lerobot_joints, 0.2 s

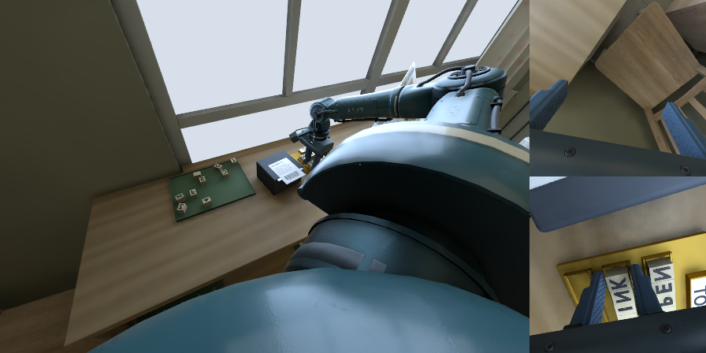R joints 61 97 -86 91 -87 65 -78, 306 -589 812, 0 0 -100, 95 -32 0, 30. L joints 105 29 -93 72 102 -98 44, 549 172 1050, 0 0 -100, 0 100 0, 110. Torso joints 361. Base. Head -50 45. Camera 82 -62 1292, 46 -54 -71, -76 -65 0
{"right_j1.pos": 61.2, "right_j2.pos": 96.8, "right_j3.pos": -86.3, "right_j4.pos": 91.0, "right_j5.pos": -86.7, "right_j6.pos": 64.8, "right_j7.pos": -77.5, "right_grip.pos": 27, "left_j1.pos": 105.4, "left_j2.pos": 29.0, "left_j3.pos": -93.1, "left_j4.pos": 72.1, "left_j5.pos": 101.6, "left_j6.pos": -98.3, "left_j7.pos": 43.6, "left_grip.pos": 100, "t1.pos": 361.3, "forward.pos": 0.0, "left.pos": 0.0, "turn_left.pos": 0.0, "pan.pos": -49.6, "tilt.pos": 45.0}

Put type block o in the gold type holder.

{"right_j1.pos": 61.3, "right_j2.pos": 96.9, "right_j3.pos": -86.1, "right_j4.pos": 91.2, "right_j5.pos": -86.7, "right_j6.pos": 65.1, "right_j7.pos": -77.5, "right_grip.pos": 35, "left_j1.pos": 105.4, "left_j2.pos": 29.0, "left_j3.pos": -93.1, "left_j4.pos": 72.1, "left_j5.pos": 101.6, "left_j6.pos": -98.3, "left_j7.pos": 43.6, "left_grip.pos": 100, "t1.pos": 361.4, "forward.pos": -0.2, "left.pos": 0.0, "turn_left.pos": 0.0, "pan.pos": -49.6, "tilt.pos": 45.0}
